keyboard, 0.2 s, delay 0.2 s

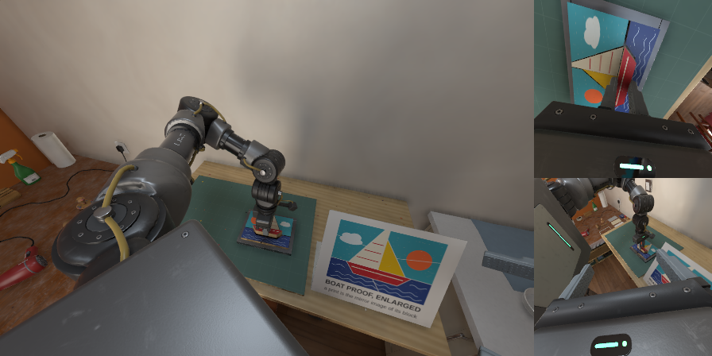R 240 233 61, -69 41 60, 66 0 75, 110. L -1 622 406, 0 100 0, -23 0 -97, 20. Base. Camera 1632, 0 67 74, 100 0 0

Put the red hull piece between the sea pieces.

L> f3 x19
